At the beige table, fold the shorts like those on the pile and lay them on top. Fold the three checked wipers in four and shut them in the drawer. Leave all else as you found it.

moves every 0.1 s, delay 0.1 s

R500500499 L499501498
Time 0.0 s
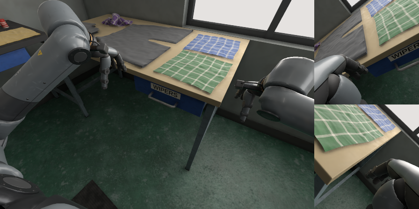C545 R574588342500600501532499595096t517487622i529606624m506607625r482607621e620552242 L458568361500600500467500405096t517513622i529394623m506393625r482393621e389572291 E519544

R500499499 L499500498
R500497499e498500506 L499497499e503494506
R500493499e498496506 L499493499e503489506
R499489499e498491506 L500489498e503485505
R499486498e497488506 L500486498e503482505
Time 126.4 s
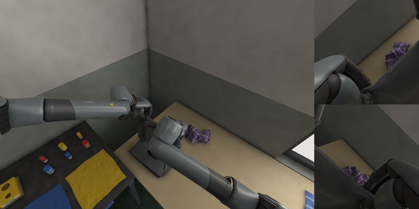C545 R518638341500600499554501584002t515540622i525558624m506560624r487555622e571613264 L482638373500600499427500431001t518458622i525440625m506441624r487447621e400556303 E505545

R500522500e500521500 L499522500e500522500
R500519499e500521500 L500519500e500520500
R501518499e500521500 L500518499e500520500
R501515499e500520501 L500516499e499518500
R500508500e500514502 L500508500e499512500
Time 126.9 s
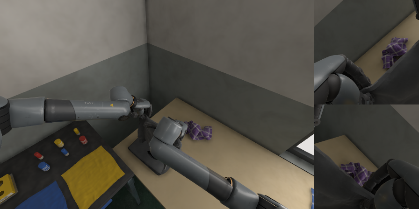C545 R518639341500600499554501584002t515540622i525558624m506560625r487555622e571613264 L482639373500600499427500431001t518458622i525440625m506441624r487447621e400556303 E505545

R500502500
hold
L500500499
hold
hold
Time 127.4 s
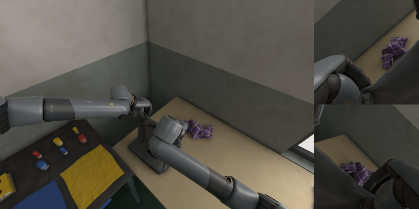C545 R518637342500600499554501584002t515540622i525558624m506560624r487555622e571614264 L482637373500600500427500431001t518458622i525440625m506441624r487447621e399557303 E505545

hold
hold
R505499510 L504499509
R510499520501500499500 L509499519501500499500
R512499524502499499500 L512499525502499499500
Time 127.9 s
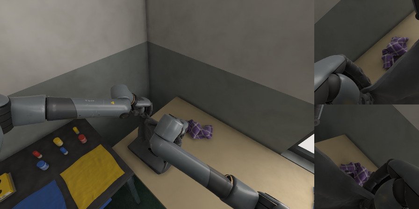C545 R519637345501600499554500584002t515540622i525558624m506560625r487555622e571613265 L483637376500600500427500431001t518458622i525440625m506441624r487447621e401557304 E505545

R513500524502499499500 L512500524502499499500
R512499523502500499500 L511499523502500498500
R511499521503500499500 L509499521502500498500
R510498520503499499500 L509499520502499499500
R511499520502499499500e506493509 L509499519502499499500
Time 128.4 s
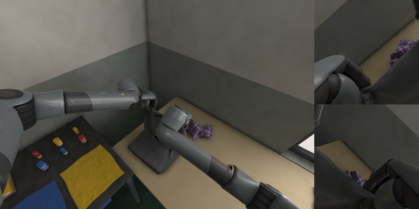C545 R525637357503600503553496584002t515540621i525558624m506560625r487555622e572610270 L489637388503600502428504431001t518458622i525440625m506441624r487447621e410559309 E505545

R511499520502500499500e506493509 L510499519502499499500
R511500519502500499500 L510499519502500499500
R511500518502499499500 L510499518502500499500
R510499517502499499500 L509499517502499498500
R509499516502500499500 L508500515
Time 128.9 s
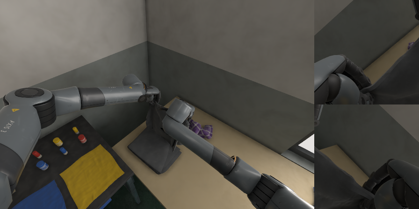C545 R531637368504600506552493585002t515540621i525558624m506560625r487555622e574607274 L495637398505600505428508431001t518458622i525440625m506441624r487447621e419562313 E505545

R509499515502500499500 L508500515e519501504
R509501515502499499500 L508501515502500499500e520502506
R510502515 L509501515
R509502514502500500500 L508502514502499499500
R508501513 L508501514
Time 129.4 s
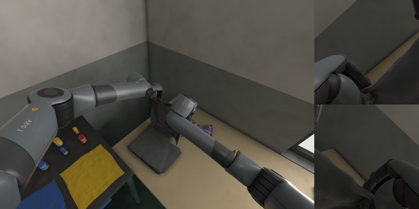C545 R536638376506599509552490585002t515540621i525558624m506560625r487555622e574604278 L500638406508599507429510430001t518458622i525440625m506441624r487447621e430564316 E505545

R508502512501499499500 L507503513501499499500
R508503512501499499500 L507502513
R508504512502499499500 L507503512502499499500
R508503510 L507503510
R505501505 L504502506
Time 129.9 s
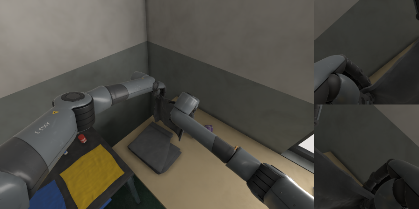C545 R540639383507599511550487585002t515540621i525558624m506560625r487555622e574602280 L504639413510599509430513429001t518458622i525440625m506441624r487447621e443568316 E505545

hold
hold
R499499499
hold
hold
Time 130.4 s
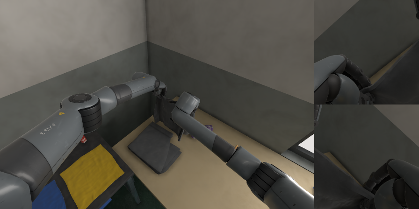C545 R541640384507599512550487585002t515540621i525558624m506560625r487555622e575602281 L505640414510599510431514429001t518458622i525440625m506441624r487447621e448569316 E505545

hold
hold
hold
hold
hold
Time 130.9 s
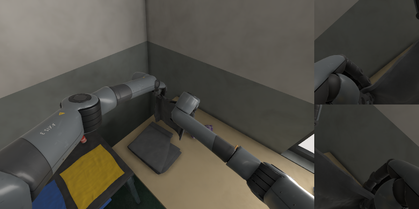C545 R541640384507599512550487585002t515540621i525558624m506560625r487555622e574602281 L504640414510599510431514429001t518458622i525440625m506441624r487447621e447569316 E505545

hold
hold
hold
hold
hold
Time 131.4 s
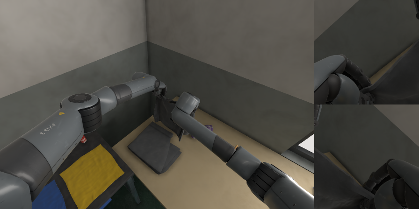C545 R541640384507599512550487585002t515540621i525558624m506560625r487555622e574602280 L504640414510599510431514429001t518458622i525440625m506441624r487447621e447569316 E505545

hold
hold
hold
hold
hold
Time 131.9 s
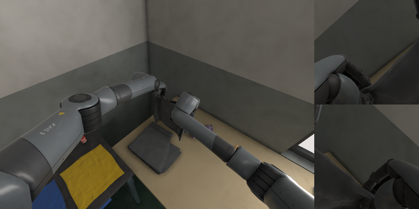C545 R541640384507599512550487585002t515540621i525558624m506560625r487555622e574602281 L504640414510599510431514429001t518458622i525440625m506441624r487447621e447569316 E505545

hold
hold
hold
hold
hold
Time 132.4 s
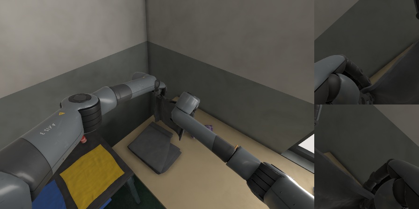C545 R541640384507599512550487585002t515540621i525558624m506560625r487555622e574602281 L504640414510599510431514429001t518458622i525440625m506441624r487447621e447569316 E505545

hold
hold
hold
hold
hold
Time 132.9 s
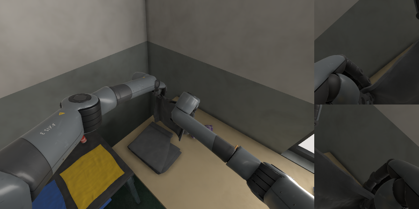C545 R541640384507599512550487585002t515540621i525558624m506560625r487555622e574602281 L504640414510599510431514429001t518458622i525440625m506441624r487447621e447569316 E505545

hold
hold
hold
hold
hold
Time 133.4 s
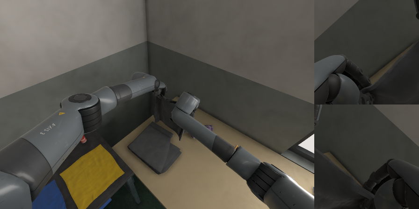C545 R541640384507599512550487585002t515540621i525558624m506560625r487555622e574602281 L504640414510599510431514429001t518458622i525440625m506441624r487447621e447569316 E505545

hold
hold
hold
hold
hold
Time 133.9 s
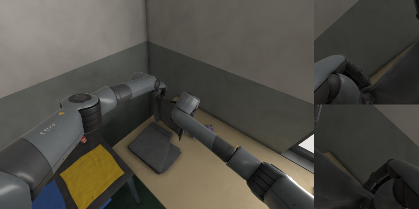C545 R541640384507599512550487585002t515540621i525558624m506560625r487555622e574602281 L504640414510599510431514429001t518458622i525440625m506441624r487447621e447569316 E505545

hold
hold
hold
hold
hold
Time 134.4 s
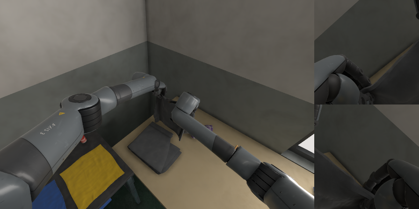C545 R541640384507599512550487585002t515540621i525558624m506560625r487555622e574602281 L504640414510599510431514429001t518458622i525440625m506441624r487447621e447569316 E505545

hold
hold
hold
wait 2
Le500508497
Le501513495
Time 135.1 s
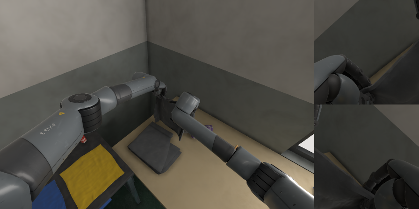C545 R541640384507599512550487585002t515540621i525558624m506560625r487555622e574602281 L504640414510599510431514429001t518458622i525440625m506441624r487447621e447569316 E505545

Le502513495
Le503512496
Le504511495
L500499500e506510495
Le508509495
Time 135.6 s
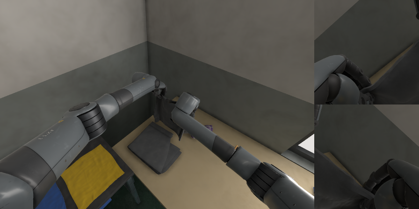C545 R541640384507599511550487585002t515540621i525558624m506560625r487555622e574602280 L504640414510599510430514429001t518458622i525440625m506441624r487447621e449575313 E505545

Le508508495
R500505499501500499500 L500505499501500499500
R500511499502500499500 L499511499502500499500
R500515499502500499500 L499514500502500498500
R499514499502500499500 L499514500502500498500
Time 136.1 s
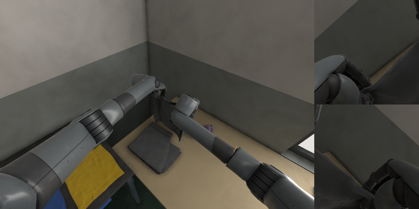C545 R541642384508599513550485585002t515540621i525558624m506560625r487555622e574603280 L504643414511599511431515430001t518458622i525440625m506441624r487447621e452579311 E505545

R500513499502500498500e501501498 L500513500
R500511499502500498500 L501512499502500499500
R501509499503500499500 L503510497502501498500e512493502
R500509498 L500510497501500498500i498519493e508491502
R498508497501500499500 L496506499501499499500e494498502
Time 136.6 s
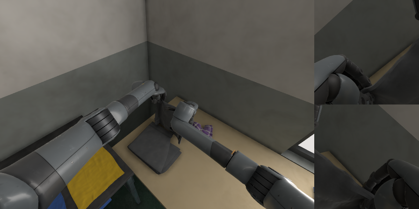C545 R541649384510598517550481584002t515540621i525558624m506560625r487555622e573604279 L505650413514598514431519431001t518458622i525440625m506441624r487447621e458577311 E505545

R495507495 L493506498e478510500
R493506492 L492506493t502478490m500508497e463518497
R491505488i499485494 L490506488m500508496
R489504485 L488505484
R488504484 L488504483r500501499
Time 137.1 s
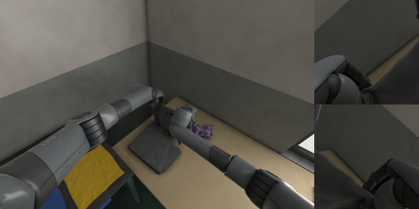C545 R538654380511598517550480584002t515540621i525558624m506560625r487555622e573606276 L501654410514598514431520430001t518458622i525440625m506442625r487447621e441583309 E505545

R488505484 L488505483
R489506485 L489506485
R489507486501500500500 L489507486
R490508487 L490507487501500499500
R491508488 L491508488
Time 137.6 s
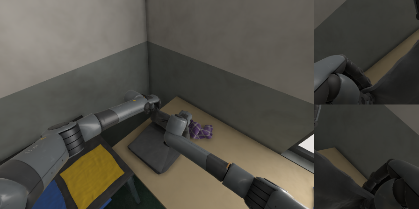C545 R532657373511598518550479584002t515540621i525558624m506560625r487555622e571609273 L495657403514598515431520430001t518458622i525440625m506442624r487448621e430588305 E505545

R491509488501500500500 L491510488
R490511487 L491511488500501499500
R490511487 L490511488
R491511488501500499500e498502496 L491511488501500499500
R491512488 L490512488
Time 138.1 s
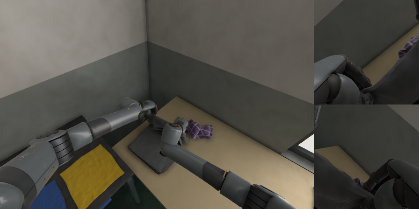C545 R527662367511598519550478584002t515540621i525558624m506560625r487555622e569612269 L490662397516598515431522431001t518458622i525440625m506442624r487448621e423591301 E505545

R491512489 L491512488
R490513488 L491513488
R491513488501500500500 L490513488501500499500
R490513488 L490513488
R490513488 L490513488
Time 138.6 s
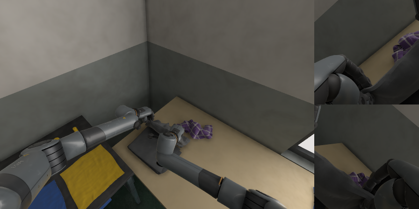C545 R522669361512597520550476583002t515540621i525558624m506560625r487555622e567614266 L485669390517597517432524431001t518458622i525440625m506442624r487448621e418595295 E505545

R491512488501500499500 L491513488
R491512488 L491513488501500499500
R491512488 L491512488
R491512488 L491511488
R490511488501500500500 L491511488500500499500
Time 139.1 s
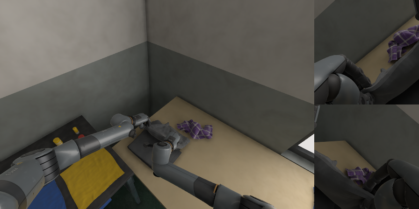C545 R517676355513597521549475583002t515540621i525558624m506560625r487555622e564616263 L480676384518597518432525431001t518458622i525440625m506442624r487448621e414598290 E505545

R490511488502500499500 L490511488501500498500
R490510488503500498500 L490511488502500498500
R490510487504500498500 L490510488503500497500
R491510487504500498500 L490510487504500497500
R491510488504500498500 L490510487503500497500
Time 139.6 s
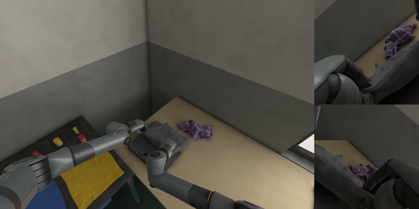C545 R512682348515595526549470582002t515540621i525558624m506560625r487555622e559617261 L475682378521596521433530432001t518458622i525440625m506442624r487447621e410600285 E505545

R490510488504500498500 L491510487503500497500
R490510488504500498500t505522490 L491510488503500497500
R490510488503500498500 L490511487503500497500
R491509487503500498500 L490509488503501497500
R490509487504499498500 L490509488503501496500
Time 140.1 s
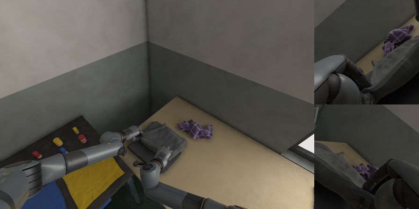C545 R507688342519593532548462580002t515541621i525558624m506560625r487555622e554618259 L470688372526593527435537434001t518458622i525440625m506442624r487447621e406599282 E505545

R490509488504499498500 L490509489503500497500
R490509488504500498500 L491510487503500497500
R491509488504500498500e486499500 L491509487503500497500
R491509488503500498500e487498502 L490509488503500497500
R494505493502500499500e492499502 L494506492
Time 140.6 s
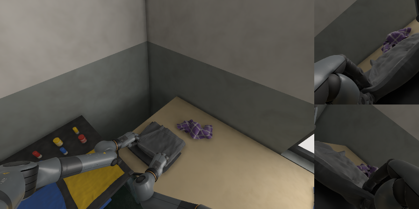C545 R502693336523589539546455577002t515541621i525559624m506560625r487555622e547619257 L465693366532589532437545437001t518458622i525440625m506442624r487447621e404598281 E505545

L498502497
hold
hold
hold
hold
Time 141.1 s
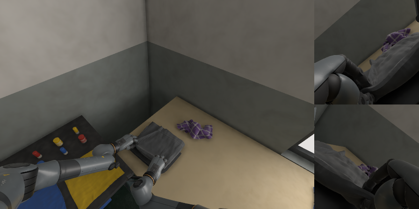C545 R501694334524588541545453576002t515541621i525559624m506560625r487555622e545618257 L464695364533588533438547437001t518458622i525440625m506442624r487447621e403599281 E505545

hold
R499500500 L500499501
hold
hold
L500500500
hold
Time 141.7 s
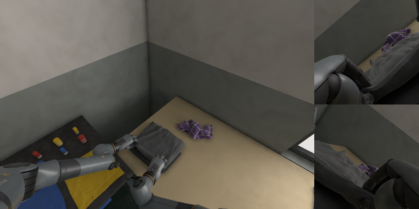C545 R501694334524588540545453576002t515541621i525559624m506560625r487555622e545618257 L464694364533588533438547437001t518458622i525440625m506442624r487447621e404599281 E505545

R499501499501499499500 L499501499501500499500
R498503496502496499500 L497503497503500496500
R497504494502494499500 L496505494505500495500
R497505494502493499500 L496506494506500494500
R496504495503493499500 L496505494506500494500
R498503496503493499500 L497503495505500495500
